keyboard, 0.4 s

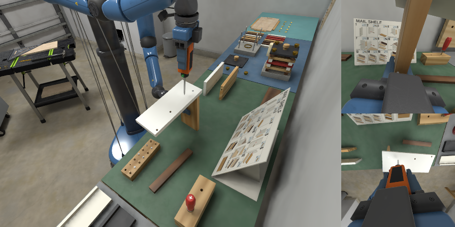R 30 303 560, -3 100 3, -45 1 -89, 46. L 54 600 629, 73 1 -69, -68 12 -72, 22. Base. Camera 1557, -5 70 71, 100 7 0

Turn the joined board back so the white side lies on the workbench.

R> a65 r6 s86 i1 e9 j2 x9 L> a5 r41 s8 i21 l14 x22
